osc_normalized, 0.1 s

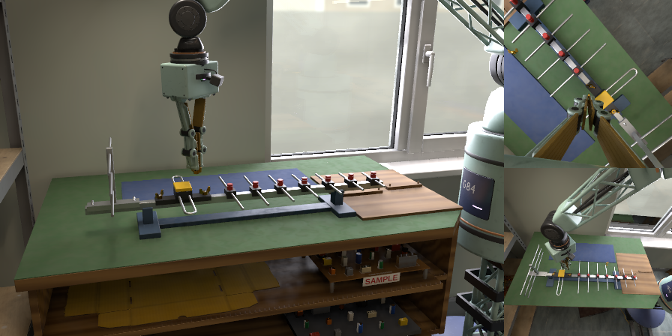R 896 -89 956, -2 0 -100, 75 66 -1, 3. Base. Camera 1041 1078 1293, -23 -93 -29, -97 24 0

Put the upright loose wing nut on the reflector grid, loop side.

[0.123, 0.033, 0.000, 0.000, 0.001, 0.133, 1.00, 0.000, 0.000, 0.000]
